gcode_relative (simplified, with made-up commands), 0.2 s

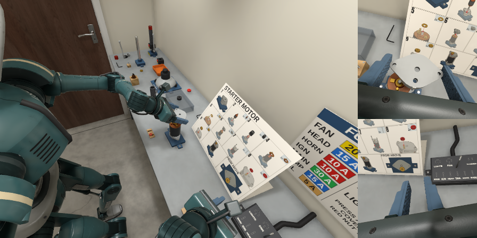R 533 -330 198, 75 19 -64, 24 -97 -1, 24. L 555 52 193, 79 5 -61, 5 -100 -2, 85. Base. Camera 352 -404 673, 28 64 -71, 93 -37 3

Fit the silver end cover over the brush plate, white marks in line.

T2 G91 G1 X-3.0 Y6.2 Z-3.2 A-0.2 B0.2 C0.0 S79.6
